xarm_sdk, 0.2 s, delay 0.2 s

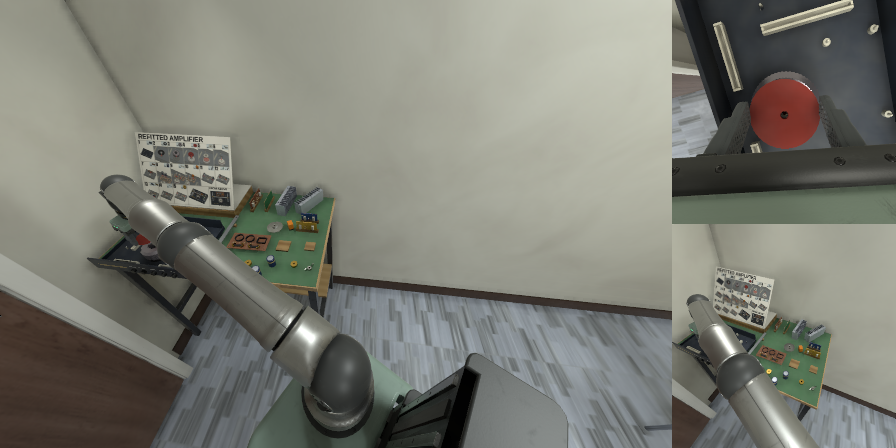R 838 62 114, 32 12 -94, 33 -94 0, 67. Camera -18 85 688, 43 -57 -70, -80 -60 0
arm.set_servo_cartesian([838.4, 61.7, 114.3, -179.8, -20.0, 19.1])
arm.set_gripper_position(515)

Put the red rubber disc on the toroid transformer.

arm.set_servo_cartesian([838.5, 61.4, 105.7, -179.6, -20.5, 19.1])
arm.set_gripper_position(439)
